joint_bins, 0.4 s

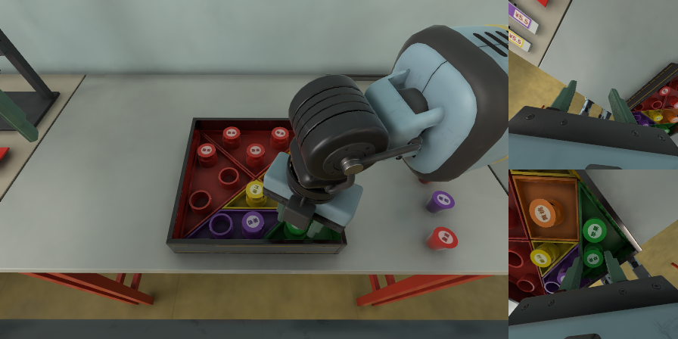R joints 130 27 -97 127 -87 83 -51, 367 -70 53, 0 1 -100, -50 -87 -1, 41. L joints 154 69 -104 117 -73 98 -107, 429 342 177, 0 -1 -100, 42 -91 1, 60. Torso joints 328. Base. Head 0 55. Camera 212 0 417, 58 0 -82, 0 -100 0

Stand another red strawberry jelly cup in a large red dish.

135 154 137 141 141 137 116 103 124 128 126 129 125 125 128 139 134 128 128 128 128 128
